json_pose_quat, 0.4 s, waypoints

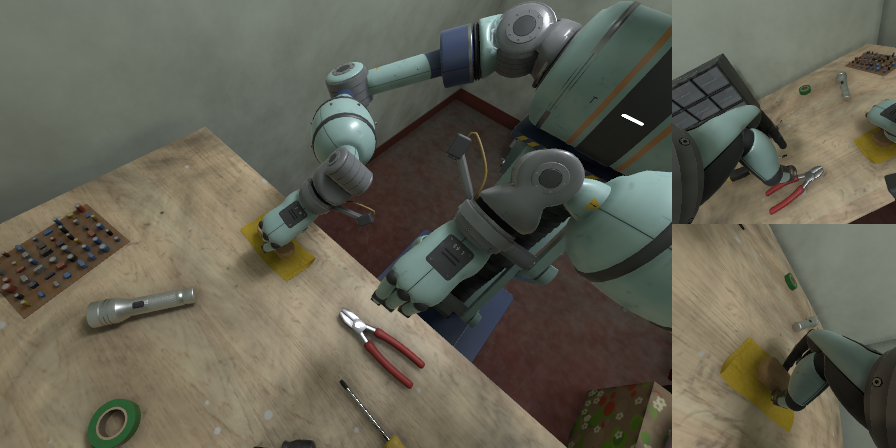R 578 -346 35, -2 -41 -91, 100 -6 1, 18, tips 15 24 124, 16 69 125, 6 44 63, -10 42 56. L 563 -107 188, 0 -18 -98, -100 1 0, 18, tips 15 -24 124, 15 -70 125, 6 -44 74, -10 -40 66. Camera 761 -71 583, -45 -33 -83, -69 71 9
{"right": {"position": [0.578, -0.346, 0.035], "rotation": [0.147, 0.713, 0.670, -0.149], "gripper": 0.018, "thumb": [0.015, 0.024, 0.124], "index": [0.016, 0.069, 0.125], "middle": [0.006, 0.044, 0.063], "ring": [-0.010, 0.042, 0.056]}, "left": {"position": [0.563, -0.107, 0.188], "rotation": [0.065, 0.701, -0.707, 0.064], "gripper": 0.018, "thumb": [0.015, -0.024, 0.124], "index": [0.015, -0.070, 0.125], "middle": [0.006, -0.044, 0.074], "ring": [-0.010, -0.040, 0.066]}}

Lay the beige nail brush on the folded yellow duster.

{"right": {"gripper": 0.023, "thumb": [0.015, 0.019, 0.124], "index": [0.016, 0.074, 0.125], "middle": [0.006, 0.045, 0.063]}, "left": {"index": [0.014, -0.069, 0.125]}}
